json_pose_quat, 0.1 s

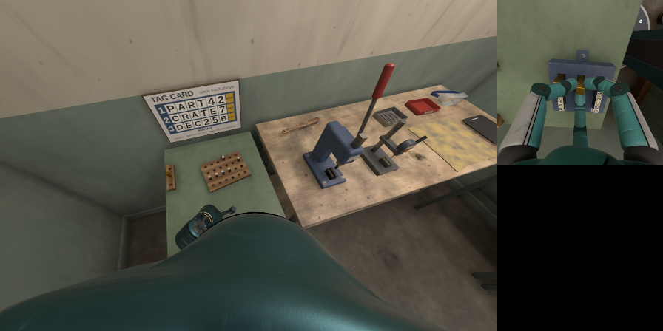R 239 167 72, 3 -2 -100, -100 4 -3, 13, tips 0 -14 152, 13 8 152, -12 7 152. Base. Camera 99 9 787, 53 7 -84, 12 -99 0
{"arm": {"position": [0.239, 0.167, 0.072], "rotation": [0.003, -0.693, 0.721, -0.018], "gripper": 0.013, "thumb": [0.000, -0.014, 0.152], "index": [0.013, 0.008, 0.152], "middle": [-0.012, 0.007, 0.152]}, "base": [0.000, 0.000, 0.000]}

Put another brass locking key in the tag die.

{"arm": {"position": [0.240, 0.166, 0.064], "gripper": 0.000, "thumb": [0.000, -0.008, 0.149], "index": [0.006, 0.002, 0.147], "middle": [-0.005, 0.004, 0.149]}}
